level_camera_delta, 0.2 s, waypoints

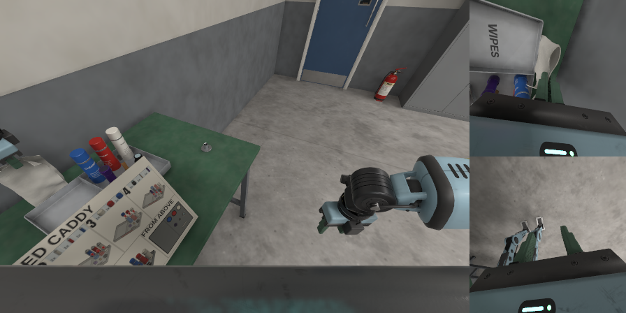R 283 519 209, 0 100 1, 100 0 1, 50. L -689 412 370, -30 95 12, -86 -32 40, 3. Base. Head 0 46. Camera 642, 0 72 70, 100 0 0

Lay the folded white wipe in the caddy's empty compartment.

R500500500 L524519489499500498497 B500500500 E499500
